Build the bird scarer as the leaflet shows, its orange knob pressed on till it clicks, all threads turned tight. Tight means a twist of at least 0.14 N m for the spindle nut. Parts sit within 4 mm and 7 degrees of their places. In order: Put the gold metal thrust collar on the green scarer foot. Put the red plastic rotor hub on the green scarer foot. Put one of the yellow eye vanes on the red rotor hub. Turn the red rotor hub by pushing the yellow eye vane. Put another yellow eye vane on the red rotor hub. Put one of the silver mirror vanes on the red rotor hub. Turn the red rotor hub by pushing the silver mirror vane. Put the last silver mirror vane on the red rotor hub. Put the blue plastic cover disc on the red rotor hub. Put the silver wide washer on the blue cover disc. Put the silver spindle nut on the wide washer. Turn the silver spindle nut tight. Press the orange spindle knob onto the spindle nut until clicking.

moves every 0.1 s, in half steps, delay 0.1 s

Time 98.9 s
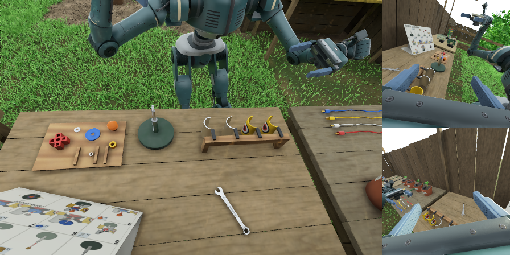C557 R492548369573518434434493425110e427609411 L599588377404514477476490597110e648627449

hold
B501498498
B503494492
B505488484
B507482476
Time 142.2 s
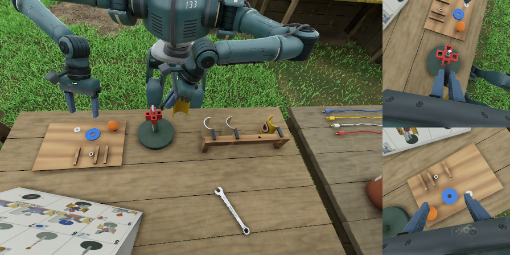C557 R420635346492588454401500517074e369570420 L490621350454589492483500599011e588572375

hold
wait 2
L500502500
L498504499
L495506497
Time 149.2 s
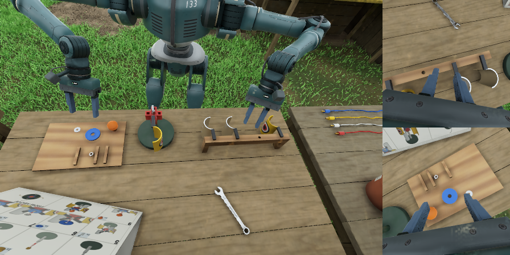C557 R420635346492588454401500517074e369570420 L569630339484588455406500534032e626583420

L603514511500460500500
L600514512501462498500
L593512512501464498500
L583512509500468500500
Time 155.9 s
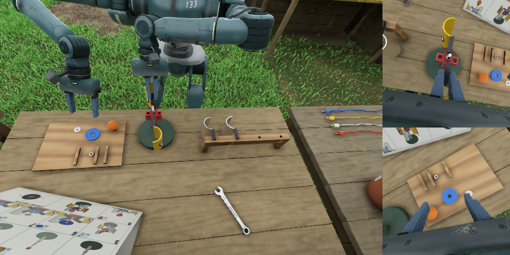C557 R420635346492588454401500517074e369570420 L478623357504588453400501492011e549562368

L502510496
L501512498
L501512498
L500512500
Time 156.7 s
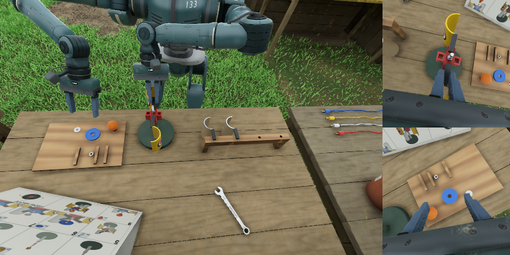C557 R420635346492588454401500517074e369570420 L479627356504588453400500492011e549565368

L501512498
L501512498
L500510500500500500500
hold
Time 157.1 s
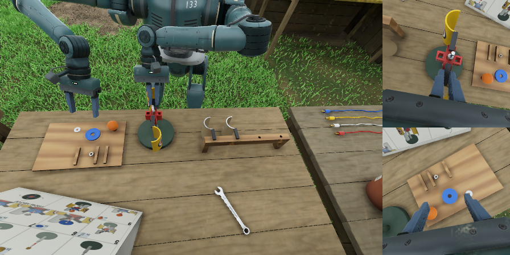C557 R420635346492588454401500517074e369570420 L479629356504588453400500492011e549566367

hold
L500500500
hold
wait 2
L500500500500500500515
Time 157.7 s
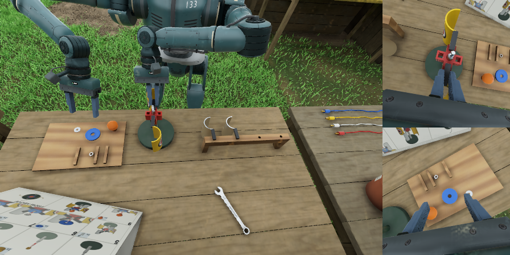C557 R420635346492588454401500517074e369570420 L479630356504588453400500492011e549566367

hold
hold
hold
L500496500
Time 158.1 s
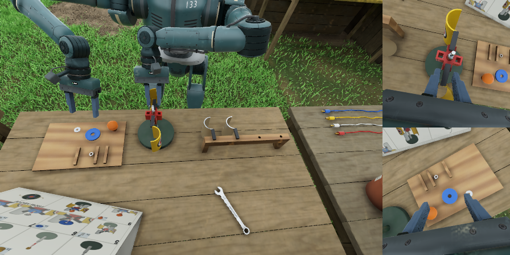C557 R420635346492588454401500517074e369570420 L479630356504588453400500492026e549566367

L500484504
L501464507500500500506
L501438507
L511428501
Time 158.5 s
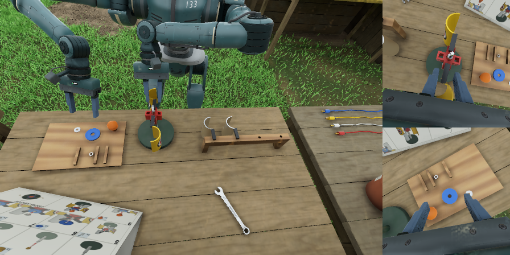C557 R420635346492588454401500517074e369570420 L479625357504588453400500492032e549564368

L538444488
L565474475
L582508468
L589530468500498500500
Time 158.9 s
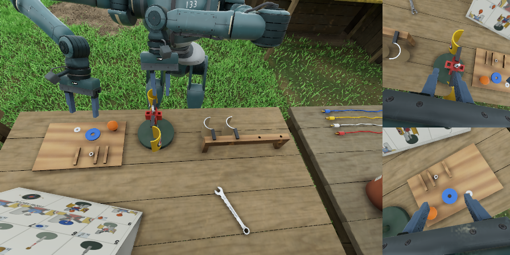C557 R420635346492588454401500517074e369570420 L488615354503588453400500492032e558560370

L592540467
L592540467e593524521
L592538467
L592536467
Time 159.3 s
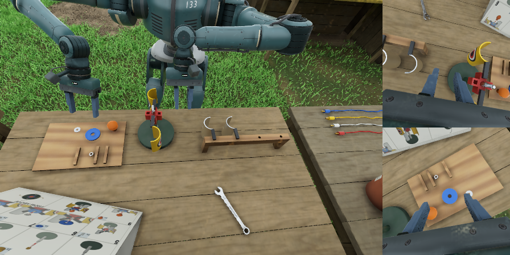C557 R420635346492588454401500517074e369570420 L507623347504588453400500492032e578565372

L592538467
L589536468
L580534472
L567528476e547514536
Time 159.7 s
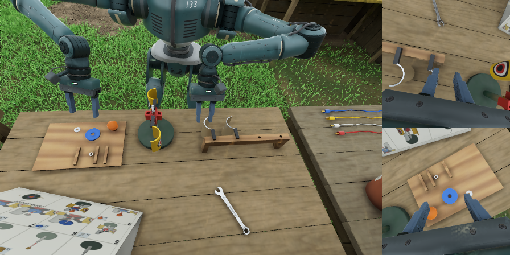C557 R420635346492588454401500517074e369570420 L526631340504588453400500492032e596572380

L545520483e530508525
L526510489
L512504495
hold
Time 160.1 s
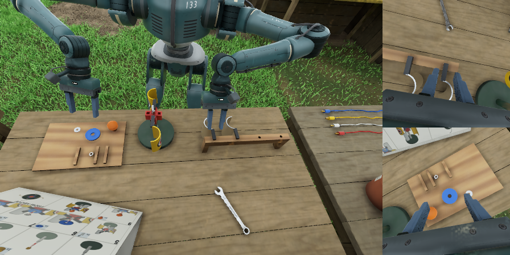C557 R420635346492588454401500517074e369570420 L535635336504588453400500492032e604575386

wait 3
L499510497
L500522496
L500532496
L500534496
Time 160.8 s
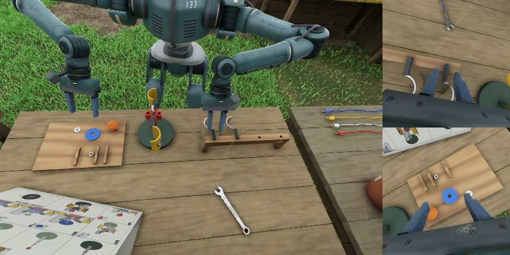C557 R420635346492588454401500517074e369570420 L535637336504588453400500492032e604576386

L499530497
L499522497
L500512500
hold
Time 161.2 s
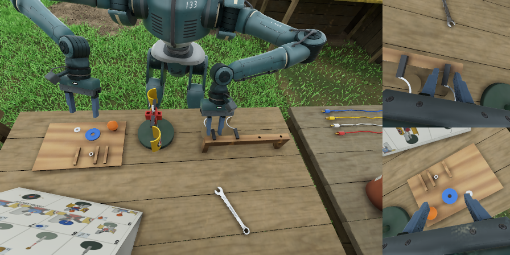C557 R420635346492588454401500517074e369570420 L535643335504588453400500492032e603579385

hold
L500500500500500500468
hold
hold
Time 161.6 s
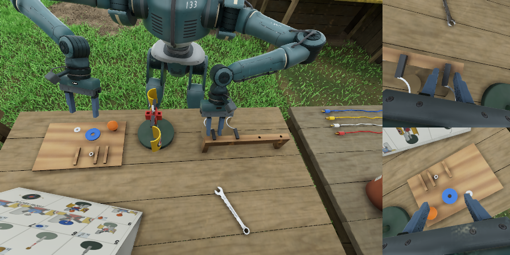C557 R420635346492588454401500517074e369570420 L535643335504588453400500492028e603579385

hold
hold
hold
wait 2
L500486500
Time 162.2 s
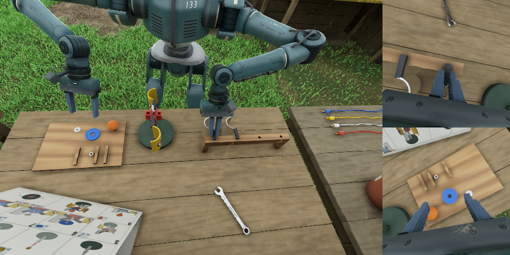C557 R420635346492588454401500517074e369570420 L535643335504588453400500492011e603579385

L499470502
L495458502500504500500
L487458502500512500500
L478462504500524500500e500478504
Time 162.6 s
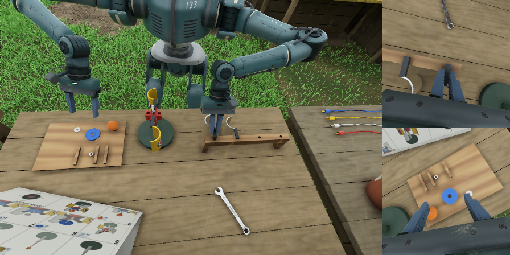C557 R420635346492588454401500517074e369570420 L535638335503588453400500492011e603577385

L470468505500532500500
L465472507500536500500
L464472508500538500500
L465472507500538500500
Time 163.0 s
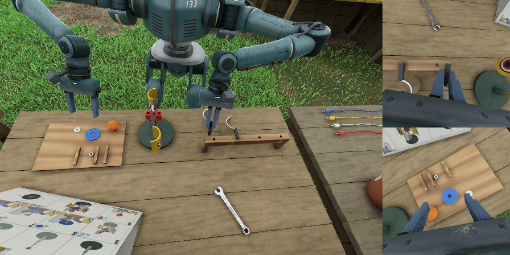C557 R420635346492588454401500517074e369570420 L529631337494588454401500514011e604574386

L465472507500538500500
L464472508500538500500
L464472508500536500500
L464474508500536500500
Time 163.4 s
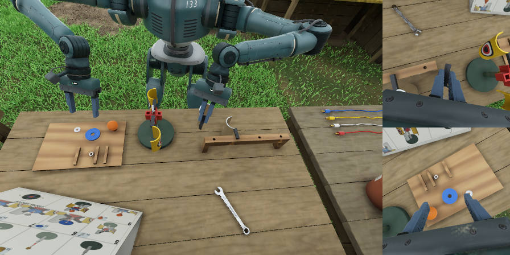C557 R420635346492588454401500517074e369570420 L521625338481588457409500541011e603572386

L464478508500538500500
L463482510500538500500e489490494
L463486510500538500500
L462490512500536500500
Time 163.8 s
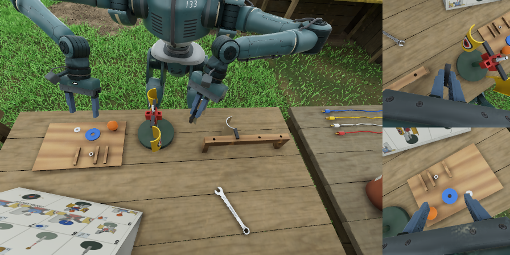C557 R420635346492588454401500517074e369570420 L514620340470588464423500564011e601571385

L462494512500536500500
L460498511500538500500
L460500511502538501500
L460506513502538501500
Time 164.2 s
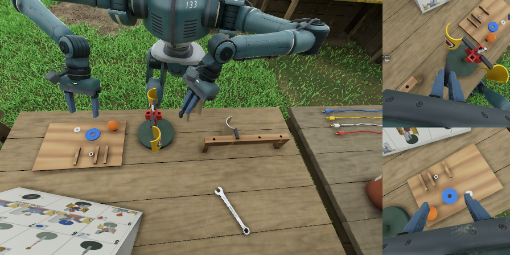C557 R420635346492588454401500517074e369570420 L506619343462588473443501582011e598571382

L460508513499538502500
L459510514499536502500
L460510513500536500500
L462510512500534500500
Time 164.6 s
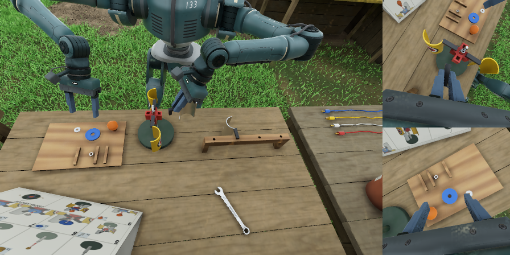C557 R420635346492588454401500517074e369570420 L497620345455588485468500595011e593573378

L468508510500530500500
L476506508500522500500
L485504503500514500500
L495502502500506500500
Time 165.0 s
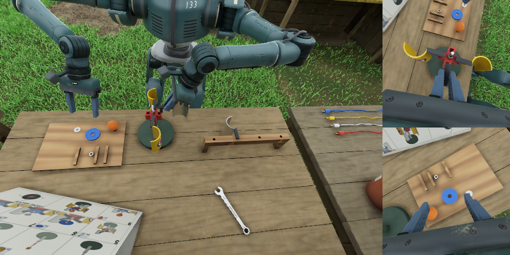C557 R420635346492588454401500517074e369570420 L490622348453588495489500599011e587576374

hold
L500500500
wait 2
L500502500500502500500
L498504499500504500500
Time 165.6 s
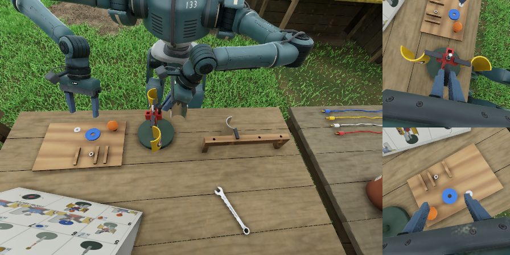C557 R420635346492588454401500517074e369570420 L489622348453588496492500600011e587576374

L496508498500506500500
L495508497500506500500
L495508497500506500500e493500496
L496508498e496498498
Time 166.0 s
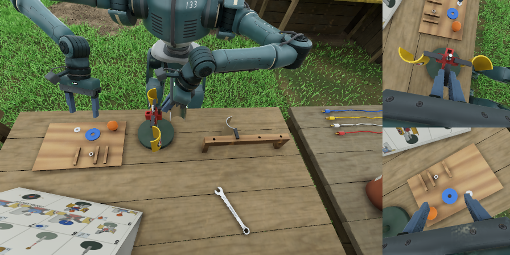C557 R420635346492588454401500517074e369570420 L488624347453588498495500600011e586577373

L500510500
L500512500
L500512500
L500512500
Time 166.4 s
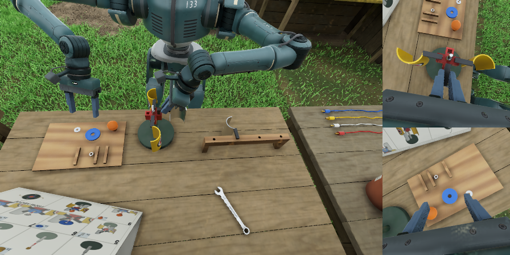C557 R420635346492588454401500517074e369570420 L488626347453588498497500600011e585578373

L500510500
L500510500
L500510500
L500512500
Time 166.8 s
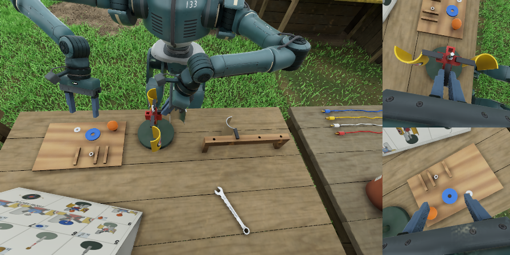C557 R420635346492588454401500517074e369570420 L488628347453588498497500600011e585579373

L500512500
L500510500
hold
hold
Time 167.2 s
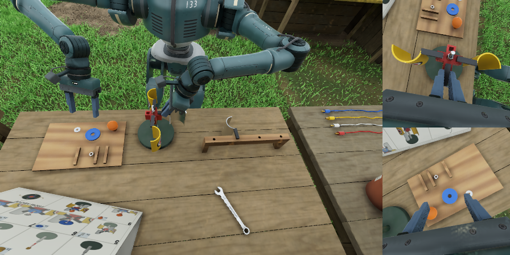C557 R420635346492588454401500517074e369570420 L488630347453588498497500600011e586580373

L500500500500500500500
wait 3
L500500500500500500511
hold
hold
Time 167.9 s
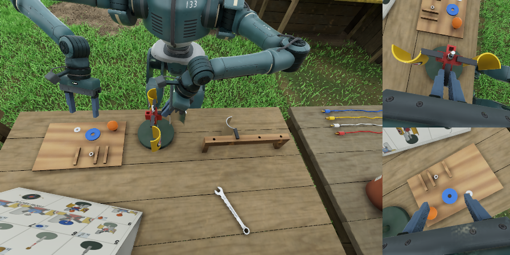C557 R420635346492588454401500517074e369570420 L488630347452588498497500600012e586580373

hold
L500500496500500500514
L501502485501500498500
L502500474501504498500
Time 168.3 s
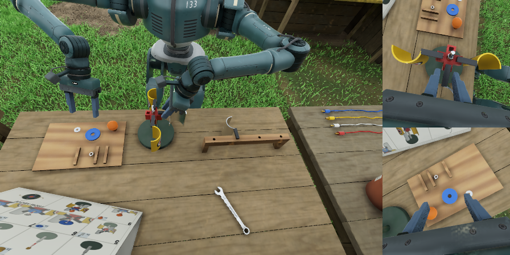C557 R420635346492588454401500517074e369570420 L488630347452588498497500600030e586580373

L501500464501510498500
L496498460500514500500
L490498459500516500500
L482498461500516500500
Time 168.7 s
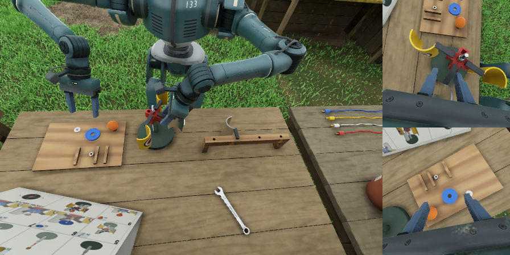C557 R420635346492588454401500517074e369570420 L488630340453588502503500600036e582581371

L475500466500516500500
L471500474500514500500
L473500482498510499500
L481500488498506499500
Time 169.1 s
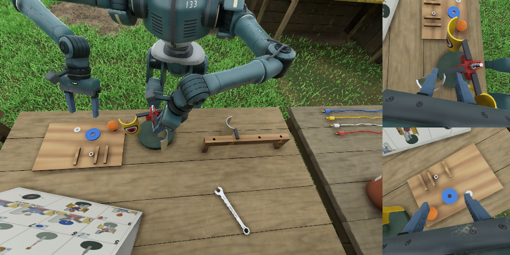C557 R420635346492588454401500517074e369570420 L483629333454588508515499599036e574583368

L491500495499504502500
hold
L500500500500500500500
hold
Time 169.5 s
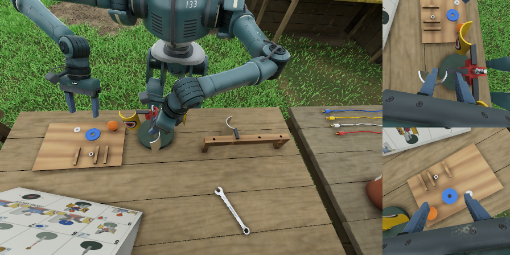C557 R420635346492588454401500517074e369570420 L481629332453588509518500598036e570583367

hold
hold
hold
hold
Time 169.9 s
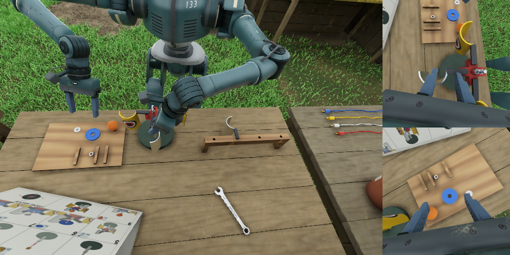C557 R420635346492588454401500517074e369570420 L481629332454588509518500598036e570583367

hold
hold
hold
hold
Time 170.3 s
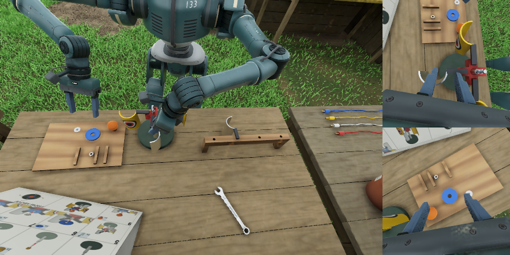C557 R420635346492588454401500517074e369570420 L481629332454588509518500598036e570583367

hold
hold
hold
L500484500
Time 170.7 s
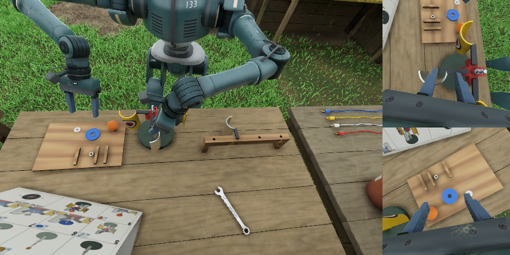C557 R420635346492588454401500517074e369570420 L481629332454588509518500598036e570583367

L501466498500498500500
L501450498500486500500
L505446498500474500496
L521462499500466500500
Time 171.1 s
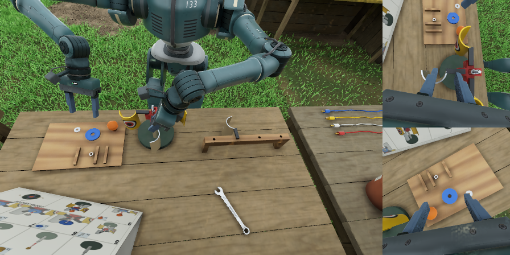C557 R420635346492588454401500517074e369570420 L481623331454588507514500599036e571580367

L536486501500464500500
L550504504500462500500
L555510504500462500500e560486527
L558514505500462500500
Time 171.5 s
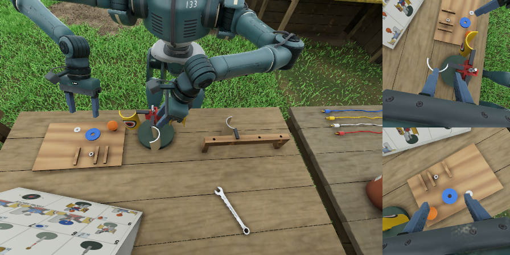C557 R420635346492588454401500517074e369570420 L488619331454588494488500599032e579576371

L559514504500460500500
L559514504500460500500
L559514504500462500500
L560514506500462500500
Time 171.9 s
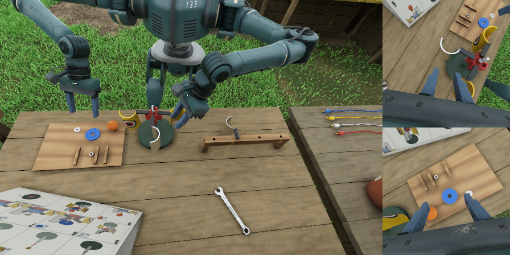C557 R420635346492588454401500517074e369570420 L500622332457588481460500592032e591574377

L560514506500462500500
L561514505500460500500
L561514505500460500500
L560514506501462498500e532494530
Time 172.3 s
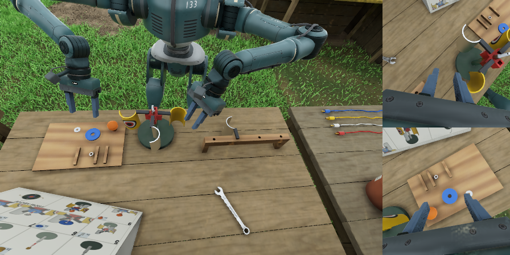C557 R420635346492588454401500517074e369570420 L513625333464588469436500577032e601574384

L560514506501462498500
L561514505500462500500
L563514506500462500500
L562514507500460500500
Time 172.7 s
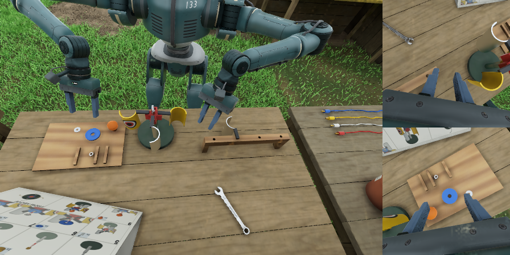C557 R420635346492588454401500517074e369570420 L526628335474588461417500556032e608574390

L560514506500460500500
L562514507500462500500
L562514507500462500500
L562514510501462498500
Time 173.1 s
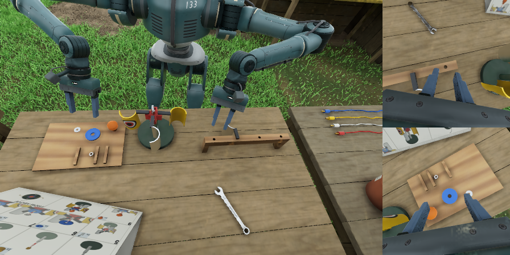C557 R420635346492588454401500517074e369570420 L539630336486588455405500530032e613577396

L562514507501462498500e518500525
L557512507500464500500e515502524
L551510506500468500500
L537510506500476500500
